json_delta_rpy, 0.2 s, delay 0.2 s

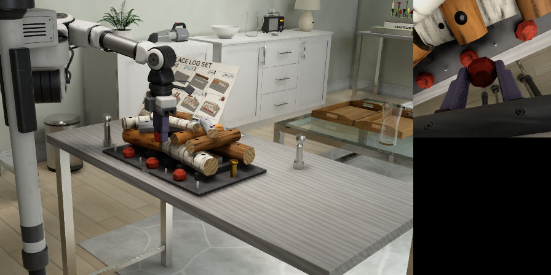R 567 -47 123, -1 1 -100, -24 -97 0, 37. Base. Camera -304 -1169 565, 65 69 -30, 73 -68 2

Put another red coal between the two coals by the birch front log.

{"arm": {"position": {"x": -0.2, "y": -0.5, "z": -0.2}, "grip": 0.01}}
